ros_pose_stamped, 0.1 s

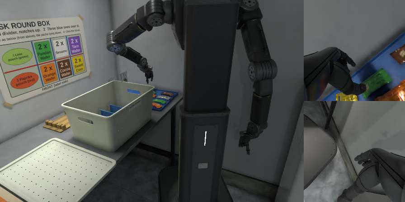R -40 -269 572, -21 0 -98, 98 0 -21, 81, tips 13 -10 103, 18 89 104, 3 90 105, -11 90 102, -24 88 86. L 503 249 821, 0 0 -100, -87 49 0, 31, tips 12 -9 104, 13 -69 105, 5 -37 63, -9 -34 56, -18 -33 50. Base. Camera -981 261 1317, 91 -1 -41, -3 -100 -3
right_pose: {position: {x: -0.0396, y: -0.2694, z: 0.5724}, orientation: {x: -0.704, y: -0.703, z: 0.074, w: 0.075}}
right_gripper: {position: 0.0806}
right_thumb: {thumb_x: 0.0125, thumb_y: -0.0104, thumb_z: 0.1033}
right_index: {index_x: 0.0177, index_y: 0.0891, index_z: 0.1042}
right_middle: {middle_x: 0.0033, middle_y: 0.0897, middle_z: 0.1053}
right_ring: {ring_x: -0.0105, ring_y: 0.0900, ring_z: 0.1022}
right_little: {little_x: -0.0237, little_y: 0.0879, little_z: 0.0857}
left_pose: {position: {x: 0.5033, y: 0.2489, z: 0.8211}, orientation: {x: 0.504, y: -0.864, z: 0.001, w: 0.001}}
left_gripper: {position: 0.0311}
left_thumb: {thumb_x: 0.0123, thumb_y: -0.0094, thumb_z: 0.1041}
left_index: {index_x: 0.0127, index_y: -0.0695, index_z: 0.1053}
left_middle: {middle_x: 0.0051, middle_y: -0.0367, middle_z: 0.0626}
left_ring: {ring_x: -0.0085, ring_y: -0.0339, ring_z: 0.0556}
left_little: {little_x: -0.0178, little_y: -0.0329, little_z: 0.0504}
base: {forward: 0.0000, left: 0.0000, turn_left: 0.000}

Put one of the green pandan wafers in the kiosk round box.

right_thumb: {thumb_x: 0.0125, thumb_y: -0.0103, thumb_z: 0.1033}
right_index: {index_x: 0.0178, index_y: 0.0890, index_z: 0.1043}
right_middle: {middle_x: 0.0033, middle_y: 0.0896, middle_z: 0.1053}
right_ring: {ring_x: -0.0106, ring_y: 0.0899, ring_z: 0.1022}
right_little: {little_x: -0.0237, little_y: 0.0878, little_z: 0.0858}
left_pose: {position: {x: 0.5027, y: 0.2495, z: 0.7881}, orientation: {x: 0.506, y: -0.863, z: 0.001, w: 0.001}}
left_index: {index_x: 0.0127, index_y: -0.0696, index_z: 0.1054}
left_middle: {middle_x: 0.0050, middle_y: -0.0367, middle_z: 0.0627}
left_ring: {ring_x: -0.0089, ring_y: -0.0338, ring_z: 0.0550}
left_little: {little_x: -0.0178, little_y: -0.0329, little_z: 0.0508}
